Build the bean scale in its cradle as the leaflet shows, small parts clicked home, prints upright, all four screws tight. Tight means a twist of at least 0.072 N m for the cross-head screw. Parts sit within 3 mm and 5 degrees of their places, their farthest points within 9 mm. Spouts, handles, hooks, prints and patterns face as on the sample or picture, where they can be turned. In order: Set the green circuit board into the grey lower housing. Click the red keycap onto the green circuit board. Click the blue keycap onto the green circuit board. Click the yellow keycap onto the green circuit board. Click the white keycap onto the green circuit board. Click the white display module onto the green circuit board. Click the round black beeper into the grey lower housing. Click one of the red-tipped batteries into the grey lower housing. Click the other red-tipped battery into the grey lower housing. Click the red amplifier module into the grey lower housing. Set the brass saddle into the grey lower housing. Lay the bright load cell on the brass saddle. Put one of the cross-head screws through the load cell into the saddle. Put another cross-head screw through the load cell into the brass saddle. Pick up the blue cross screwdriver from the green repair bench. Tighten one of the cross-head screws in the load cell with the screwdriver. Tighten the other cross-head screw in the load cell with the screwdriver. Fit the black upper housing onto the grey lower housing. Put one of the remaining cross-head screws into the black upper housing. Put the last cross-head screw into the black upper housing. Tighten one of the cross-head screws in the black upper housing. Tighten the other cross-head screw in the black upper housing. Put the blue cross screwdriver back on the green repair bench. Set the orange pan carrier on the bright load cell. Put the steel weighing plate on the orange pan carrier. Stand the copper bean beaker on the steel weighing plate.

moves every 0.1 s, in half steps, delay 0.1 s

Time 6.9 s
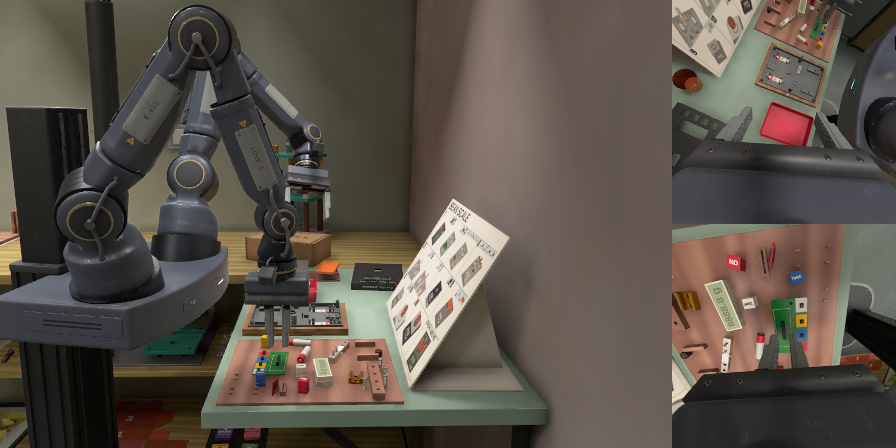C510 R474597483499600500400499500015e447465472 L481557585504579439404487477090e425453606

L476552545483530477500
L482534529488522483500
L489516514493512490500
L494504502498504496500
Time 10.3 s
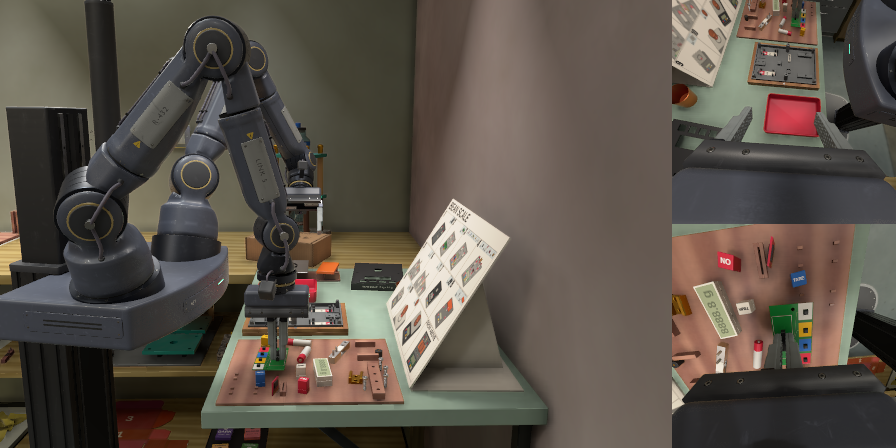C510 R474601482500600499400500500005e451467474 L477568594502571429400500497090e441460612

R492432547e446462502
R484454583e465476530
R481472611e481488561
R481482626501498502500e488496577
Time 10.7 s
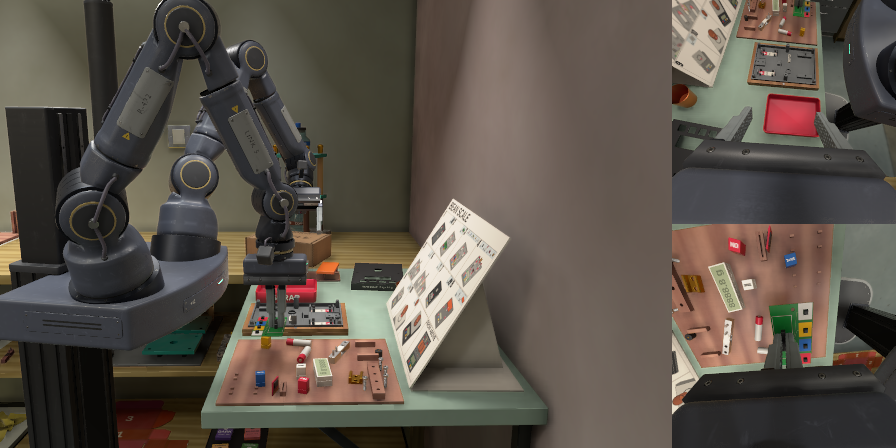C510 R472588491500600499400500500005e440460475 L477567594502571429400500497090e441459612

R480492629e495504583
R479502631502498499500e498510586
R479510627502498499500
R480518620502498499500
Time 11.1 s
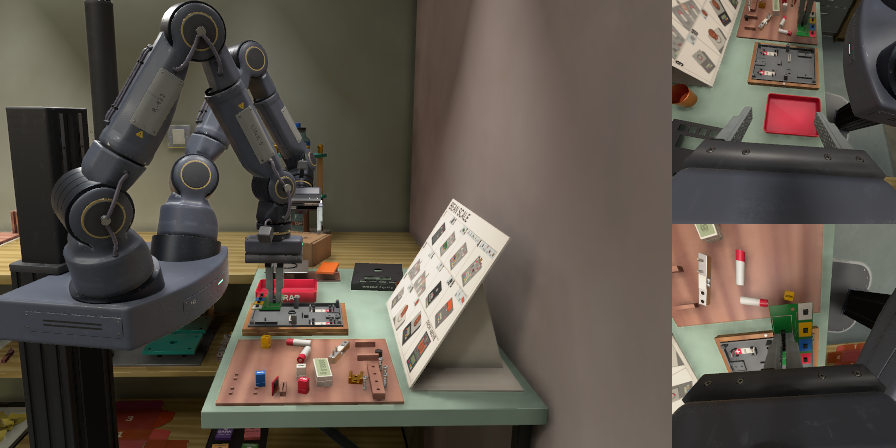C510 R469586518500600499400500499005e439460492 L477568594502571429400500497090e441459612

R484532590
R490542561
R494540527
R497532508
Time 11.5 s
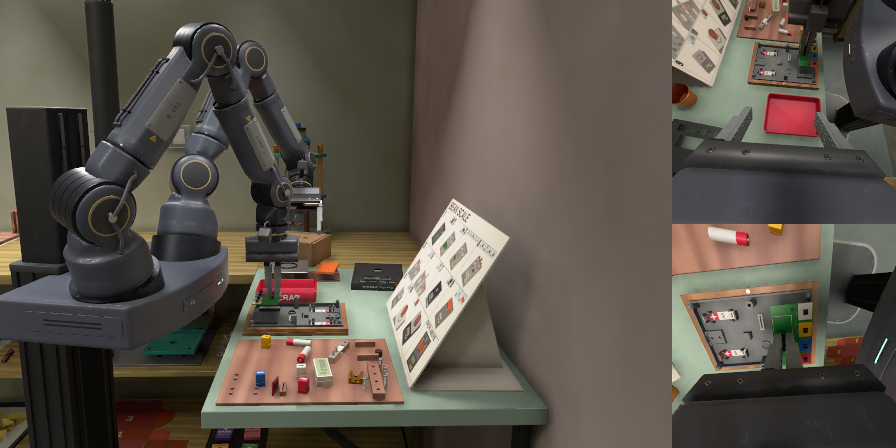C510 R466593537500600499400500498005e440466508 L477568594502571429400500497090e441459612

R497518499
hold
hold
hold
hold
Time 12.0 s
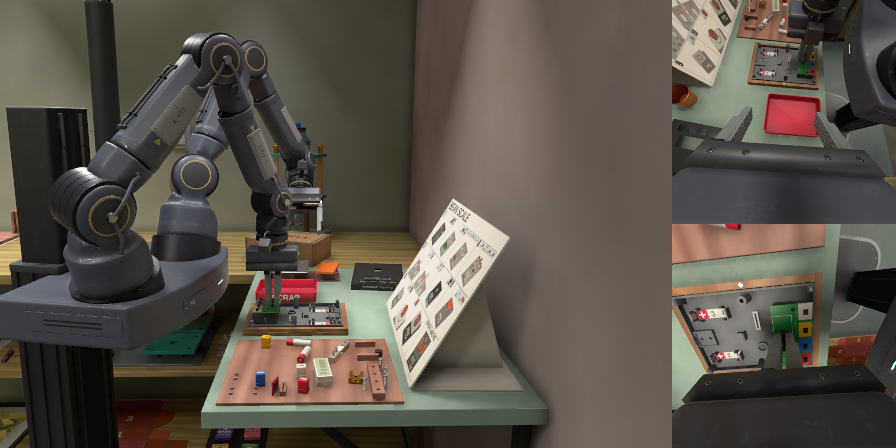C510 R466597539500600500400500498005e442469511 L477568594502571429400500497090e441459612

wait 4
R499500498503500501500
R501504497506500499500
R501506497508500499500
R499508498
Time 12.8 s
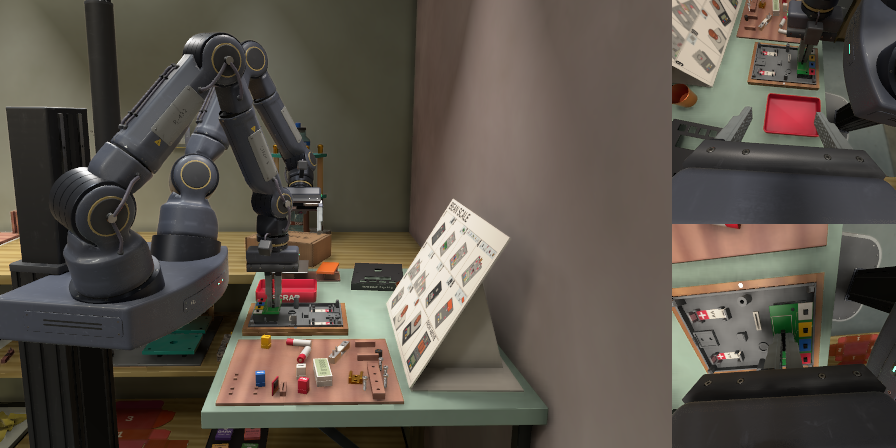C510 R466598538500600502400500498005e443469510 L477568594502571429400500497090e441459612

R497510499
R497512499
R499512498
R498510496
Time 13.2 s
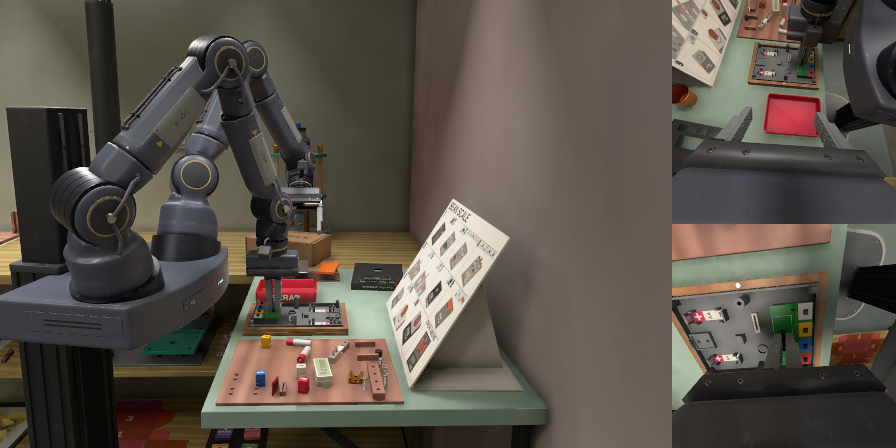C510 R466600538500600504400501498005e444470510 L477568594502571429400500497090e441459612

R499510498
R497506499
hold
hold
R497498499
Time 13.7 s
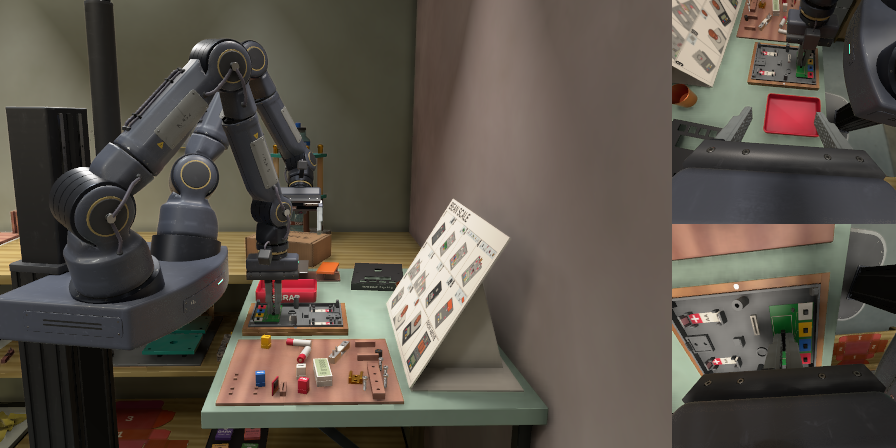C510 R466601538500600504400501498005e445471511 L477568594502571429400500497090e441459612

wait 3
R499500498500500500510
R499500498500500500508
hold
hold
R497494499
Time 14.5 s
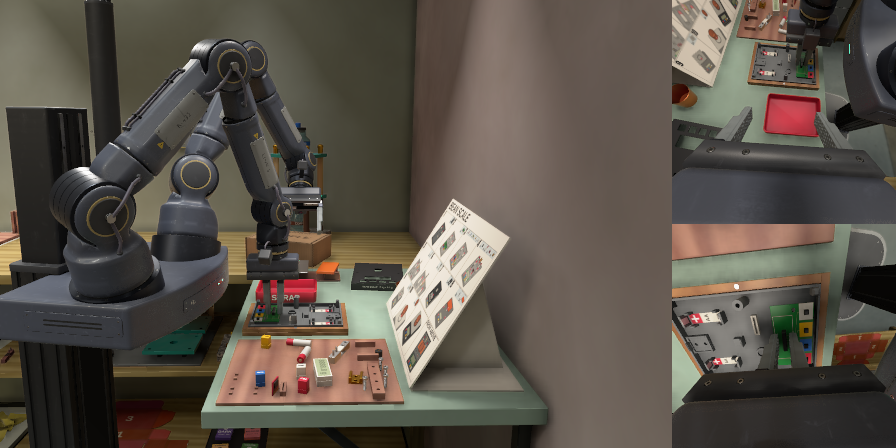C510 R466601538500600504400500498014e445471511 L477568594502571429400500497090e441459612

R497480499
R499466492500496500500
R504452470500486500500
R513450440500474500500
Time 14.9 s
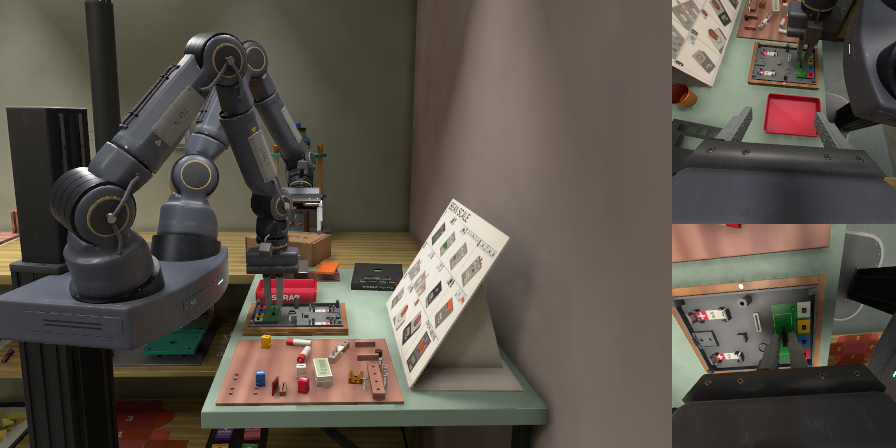C510 R466597537500600504400500496013e444469509 L477568594502571429400500497090e441459612

R524458405499460498500
R530474382497450499510
R530484374497446499500
R530488369497444499500
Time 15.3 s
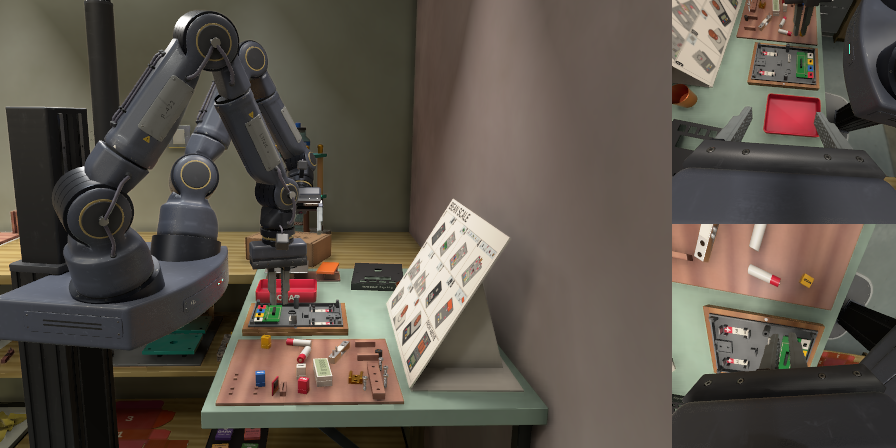C510 R471589518500600503406501467013e444463491 L477568594502571429400500497090e441459612

R530492369497444499500e505502387
R531498371497442499500e501510391 L497498499
R532504373497442499500e497514399
R530508374499444498500
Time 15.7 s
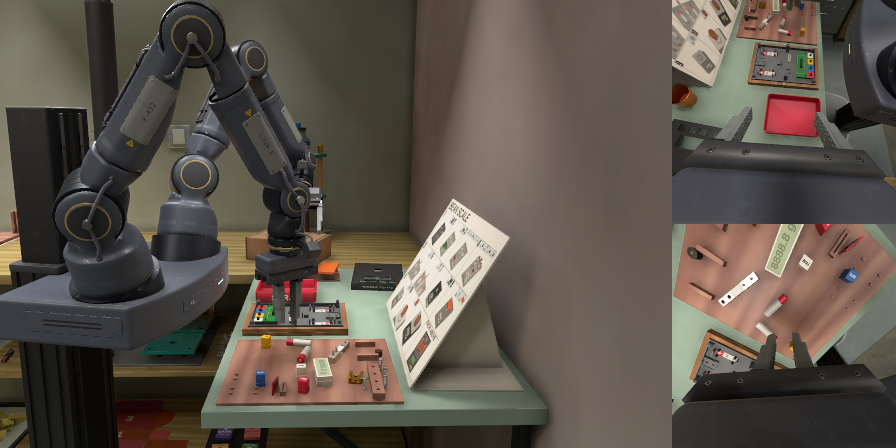C510 R477588494500600502423501436023e445463467 L477568594502571429400500497090e441459612

R531512371497444499500
R530516378497446499500
R525522393497452499500
R519524418497464499500
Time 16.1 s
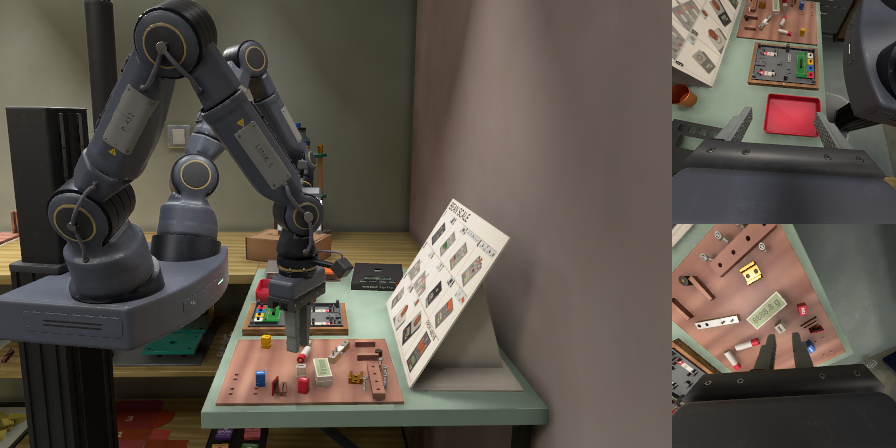C510 R484591468500600501454500411023e443468449 L477567594502571429400500497090e441459612

R511526454499480498500
R503524486
R499516498
R498504501
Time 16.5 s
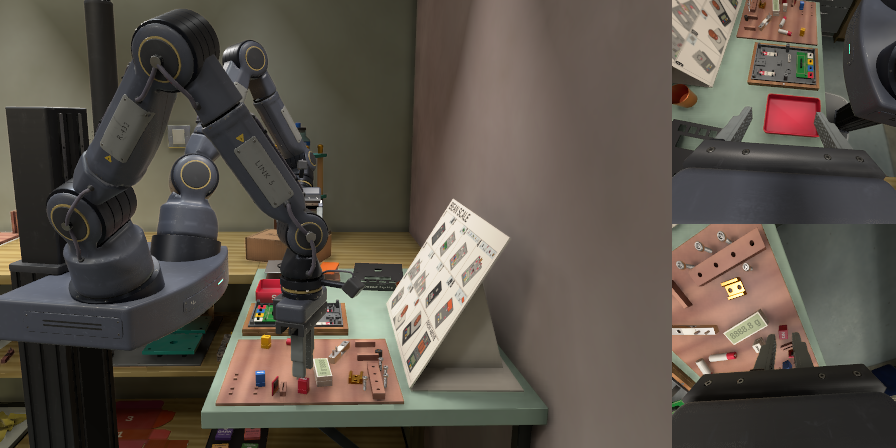C510 R486597457500600501470501405023e445473442 L477567594502571429400500497090e441459612

hold
hold
hold
R498510501500498500500
R499524503500496500500
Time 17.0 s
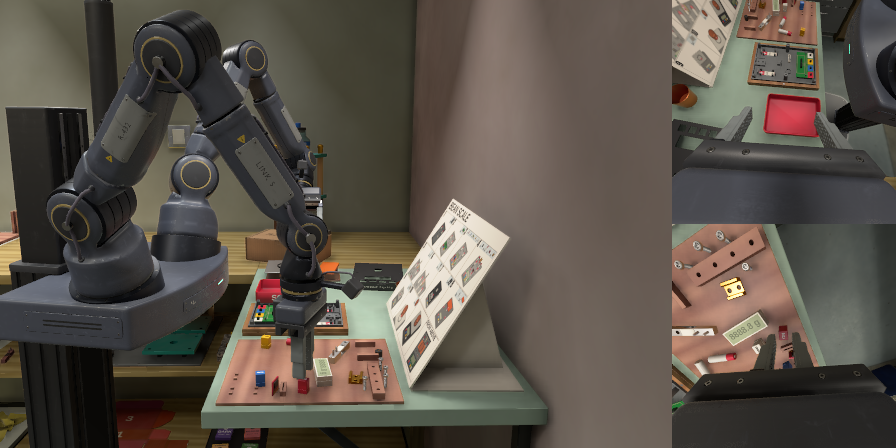C510 R486597457500600500469500405023e445473443 L477567594502571429400500497090e441459612

R498528501
R500522500
R497512499
R497504499
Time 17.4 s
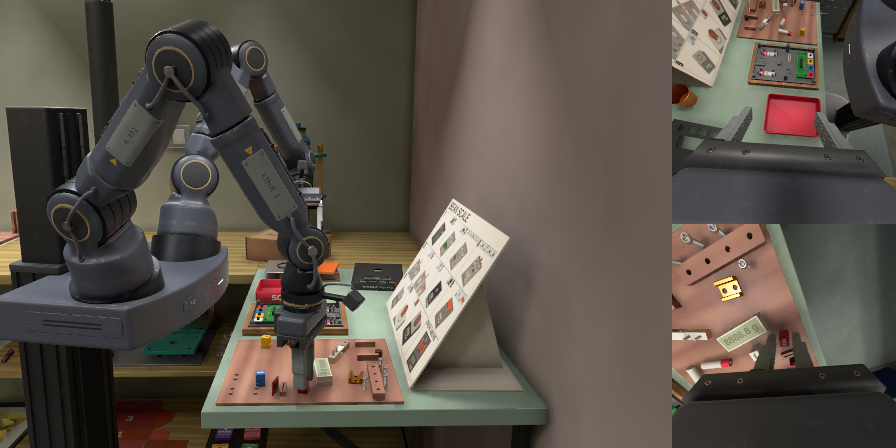C510 R487602458500600500471500404023e449476443 L477567594502571429400500497090e441459612

hold
R498500501500500500477
hold
hold
hold
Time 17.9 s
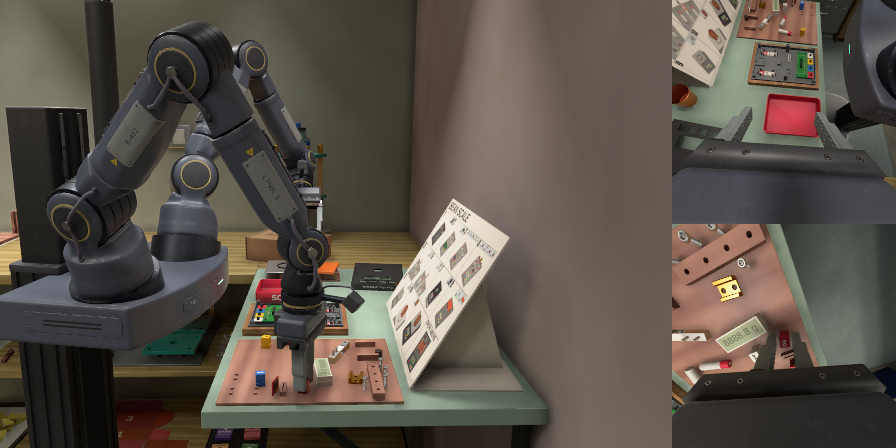C510 R487603458500600500471500404023e449476443 L477567594502571429400500497090e441459612

hold
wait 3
R499484498
R497466499
R495444504500502500500
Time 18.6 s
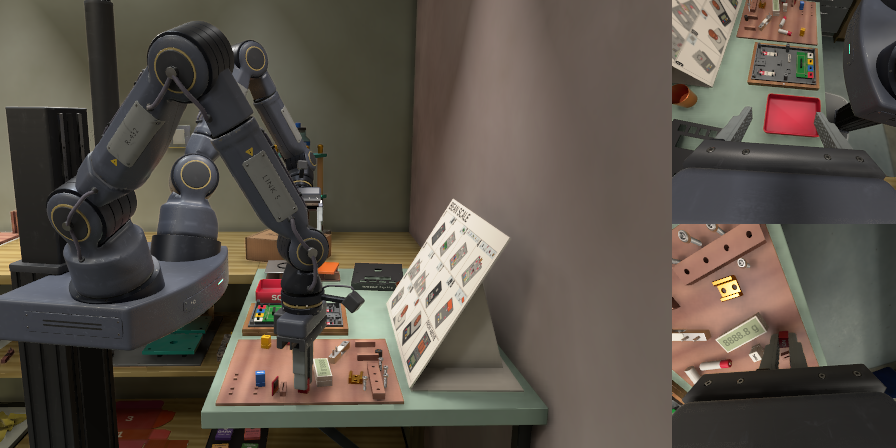C510 R487602458500600500471500404013e449476443 L477567594502571429400500497090e441459612

R492436517500506500500
R484444548500520500500
R472462582500532500500e487468545
R465476605500542500500e498472560
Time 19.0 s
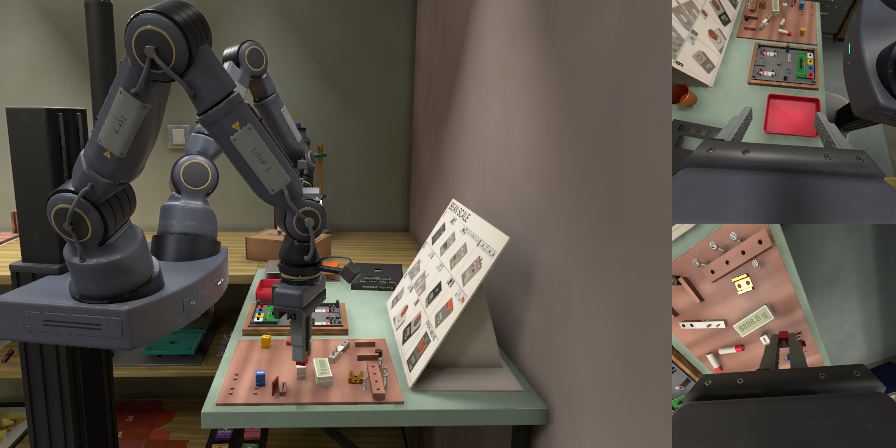C510 R485590462500600500465500406013e442468446 L477567593502571429400500497090e441459612

R462482614500544500500
R461486615500546500500
R460490618500548500500
R459494616503548501500
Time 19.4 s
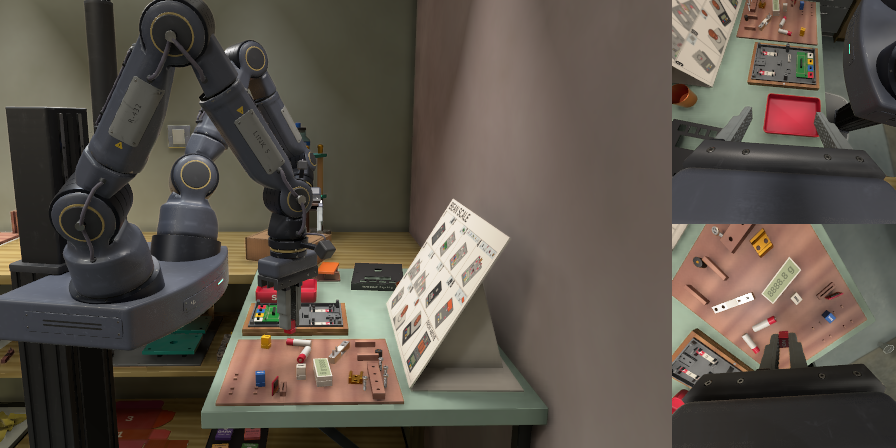C510 R478586485500600499438500421013e442463460 L477568594502571429400500497090e441459612

R458496619503548501500
R460500618502548499500
R460504618500548500500
R462506614500546500500
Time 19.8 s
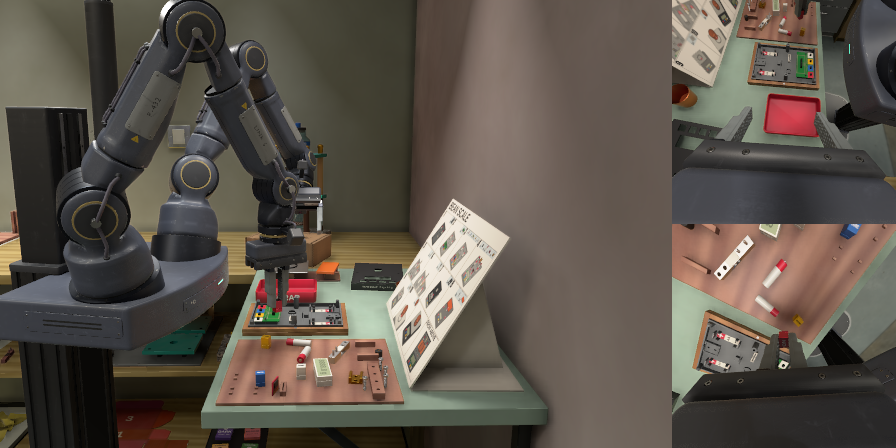C510 R470586509500600500416500446013e441460480 L477567594502571429400500497090e441459612

R460510618502548499500e488510597
R461512615502546499500
R463516610502544499500
R468522592502538499500
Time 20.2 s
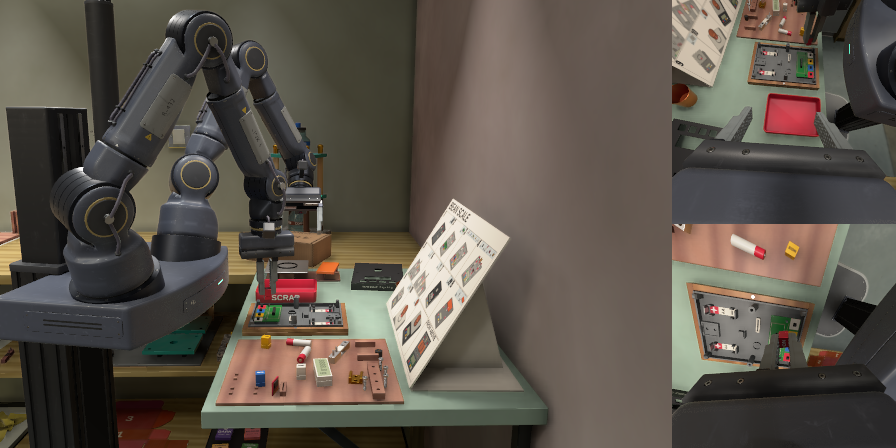C510 R463588533500600499403500476013e439462500 L477568594502571429400500497090e441460612

R476528565502528499500
R485528535
R494524511501506502500
R498514501
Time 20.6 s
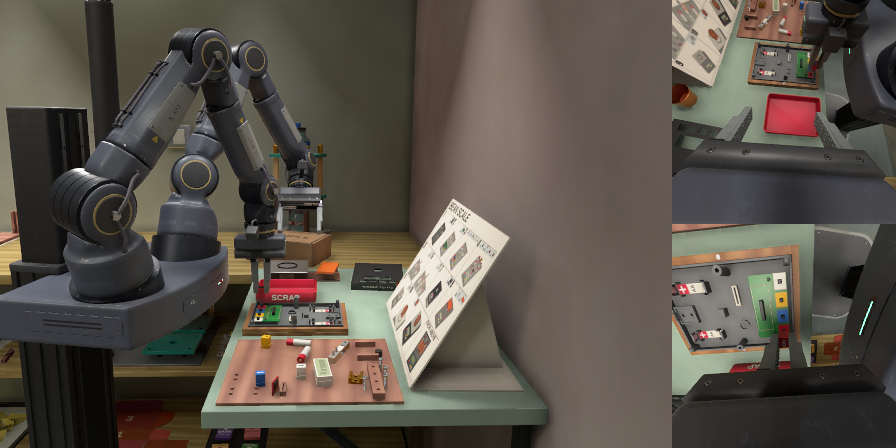C510 R458593548500600500400500497013e436467515 L477568594502571429400500497090e441459612

R499504498
hold
hold
hold
hold
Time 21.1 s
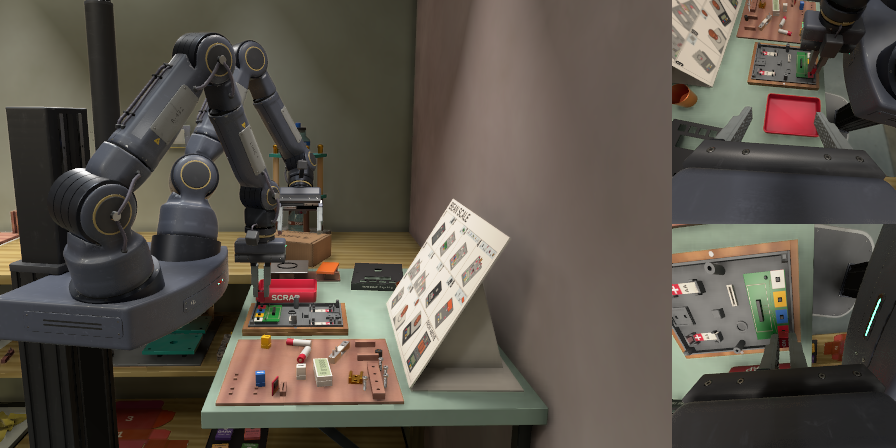C510 R458595548499600500400499498013e437468516 L477568594502571429400500497090e441459612

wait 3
R499504498
R499510498499498498500
R499514498
R497514499
R497514499
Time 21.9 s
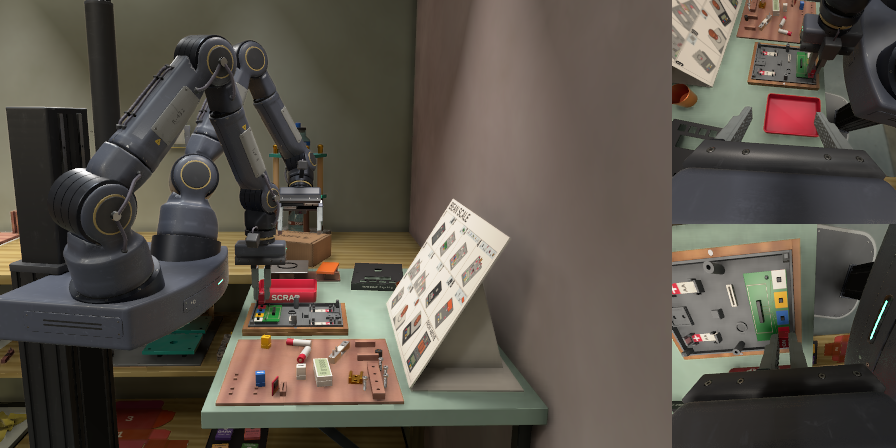C510 R458597548500600499400500497013e437469517 L477568594502571429400500497090e441459612

R497512499
R499512498
R499514498
R499516498
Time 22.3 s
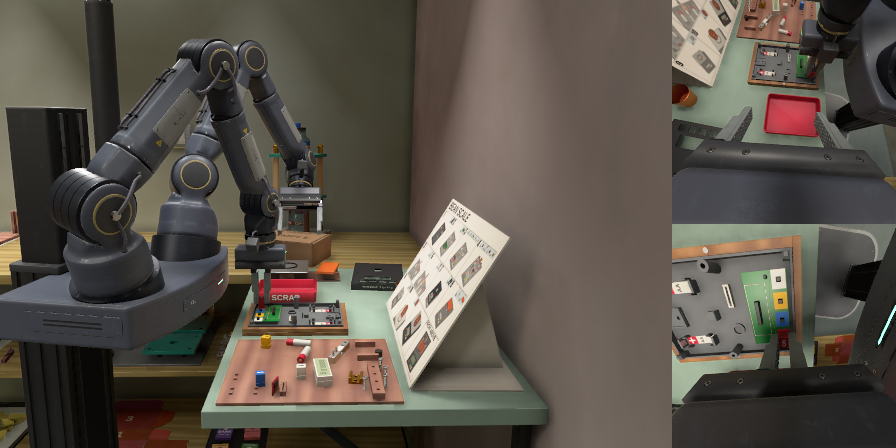C510 R458599548500600500400500497013e438470519 L477567594502571429400500497090e441459612

hold
hold
R499508498
R499502498500500500510
R499500498500500500506
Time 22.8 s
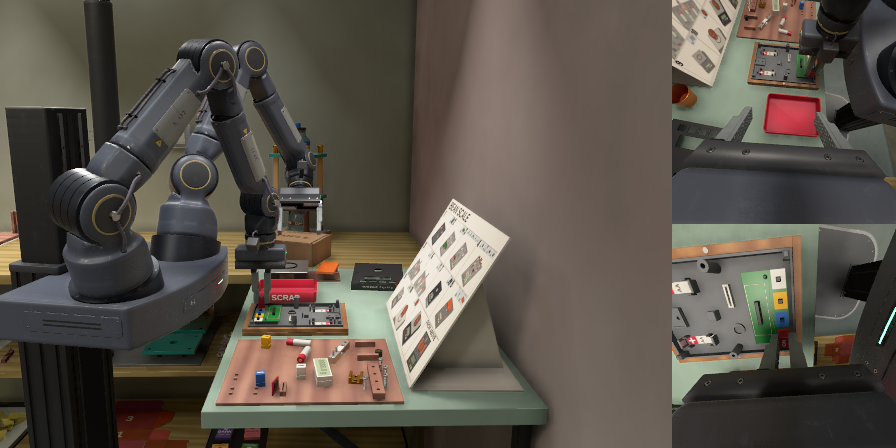C510 R458599548500600499400500497013e438470519 L477568594502571429400500497090e441460612

hold
R497500497
R497496497
R497482497
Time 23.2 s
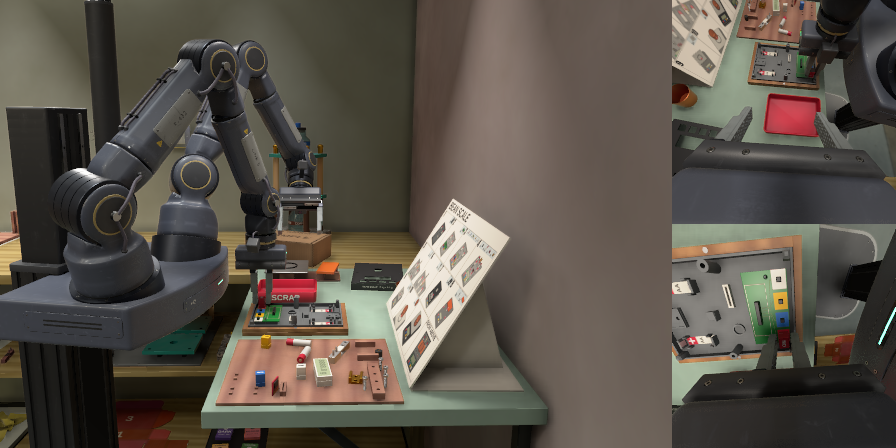C510 R458599548500600499400500497019e438470519 L477567594502571429400500497090e441460612

R499468492502496499500
R503460462502478499500
R508462422500458500500
R511470390500440500500e524470396
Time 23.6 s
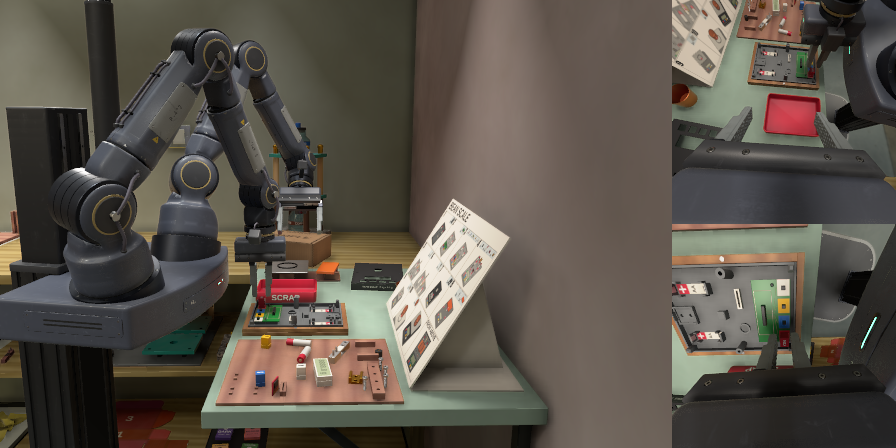C510 R458593543500600500401500487019e437466514 L477567594502571429400500497090e441459612

R513480379500430500504e526476384
R515486369500426500500
R514490372500426500500
R514492367498424501500
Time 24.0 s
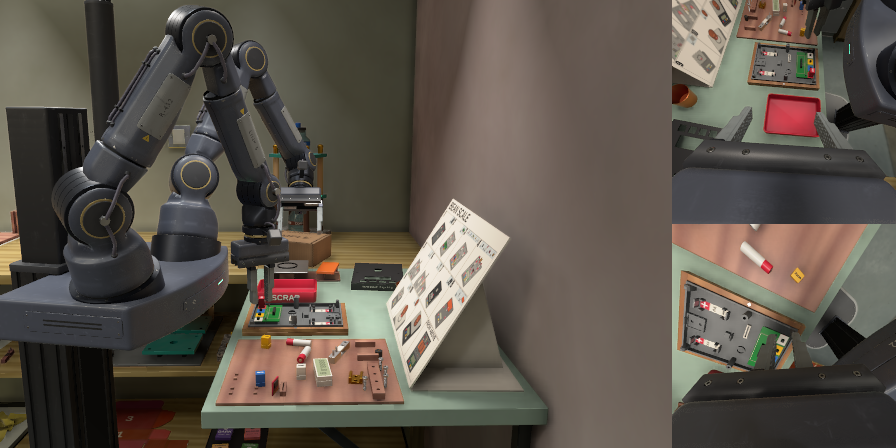C510 R461589518500600501419500442023e441461491 L477568594502571429400500497090e441460612

R514498367497424499500
R514504372499426498500
R513508370500426500500
R513512370498426501500
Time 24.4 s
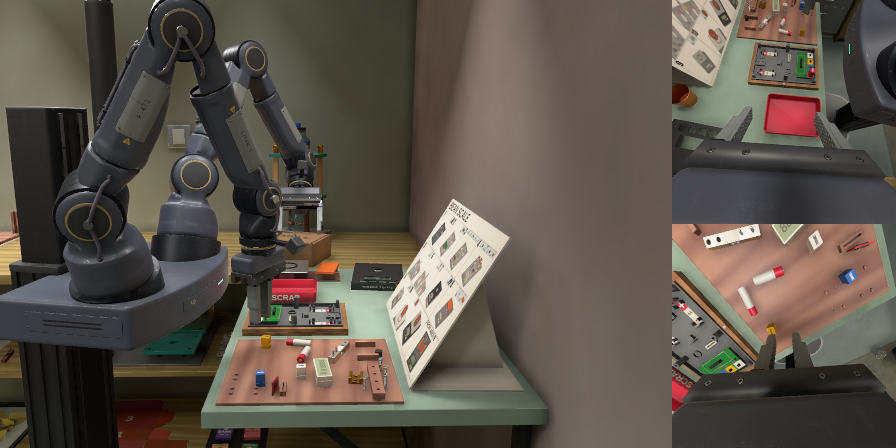C510 R465589492500600501460501408023e441461467 L477567594502571429400500497090e441460612

R514516372498428501500
R512520386498434501500
R509524409499448498500
R506526447499468498500
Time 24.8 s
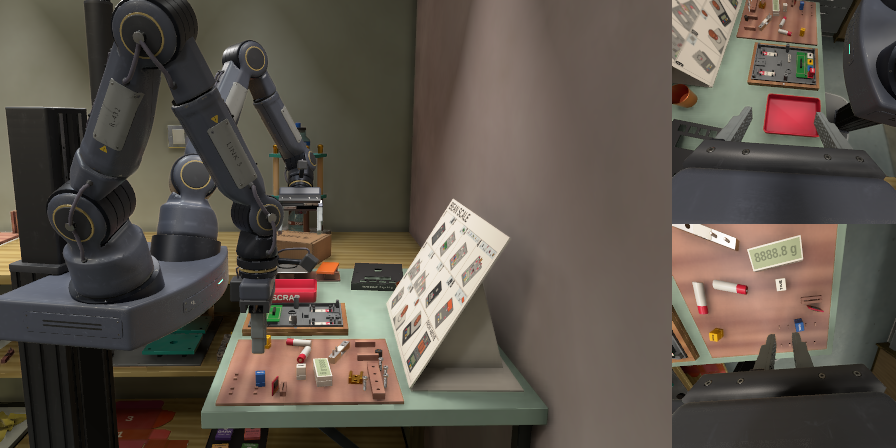C510 R467592470499600500502500400023e437465447 L477567594502571429400500497090e441460612

R501526478
R499516498
hold
R498498501500500500500
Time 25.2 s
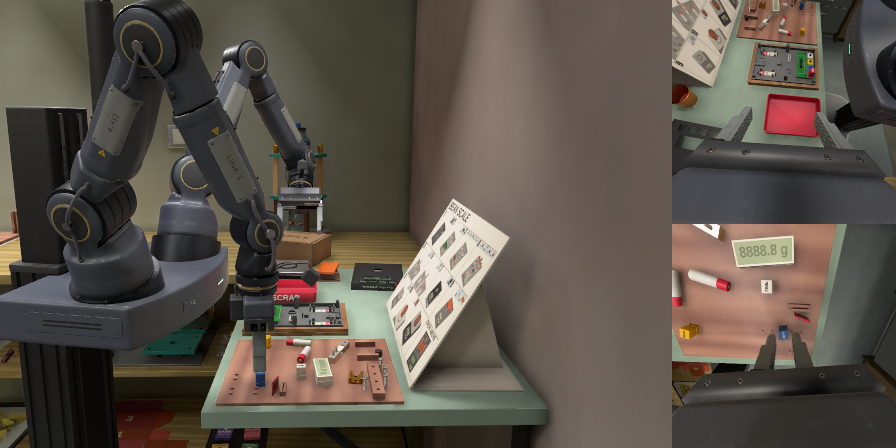C510 R468597463500600500516500401023e439468443 L477567594502571429400500497090e441460612

hold
hold
hold
R500512500500498500500e514512496
R500526500e525518498
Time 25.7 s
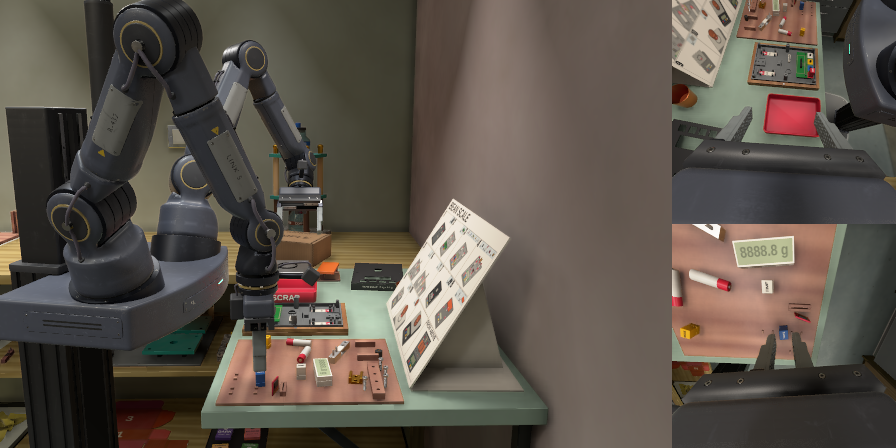C510 R468597463500600500516500401023e439468443 L477567594502571429400500497090e441460612

R500530500500498500500
R500524500
R498512501
R497504499
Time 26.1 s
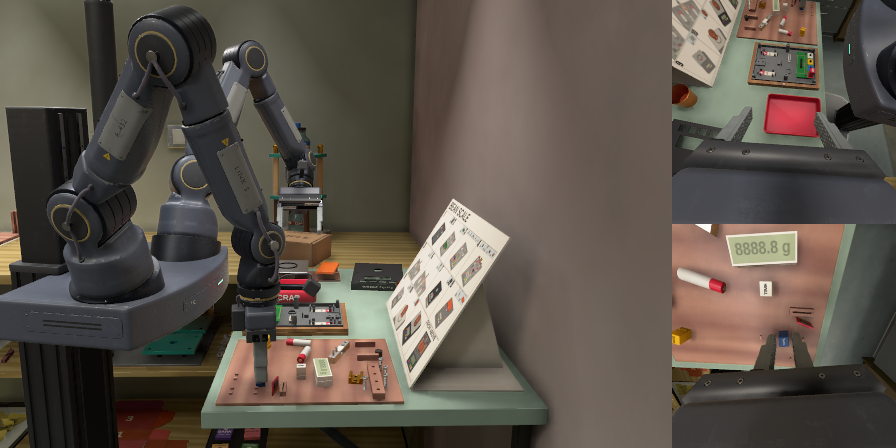C510 R468602463500600500517500402023e444472443 L477567594502571429400500497090e441460612

hold
R497500499500500500477
hold
hold
hold
